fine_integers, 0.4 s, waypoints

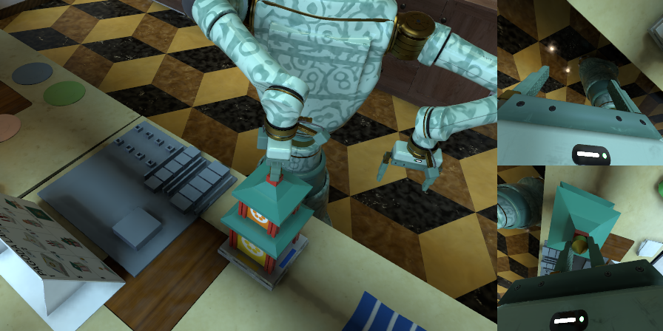R 519 -34 348, 0 1 -100, 99 14 0, 27. L 348 296 218, -1 -1 -100, 0 -100 1, 110. Base. Camera 1108 12 1009, -66 -12 -74, -23 97 5
51928,-3364,34834,-20573,-23696,-102,2734,34835,29634,21767,31334,9,-144,11000,0,0,0

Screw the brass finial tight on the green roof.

51904,-3289,35091,-20529,-23747,-122,2326,34805,29629,21787,31336,9,-134,11000,-3,2,0
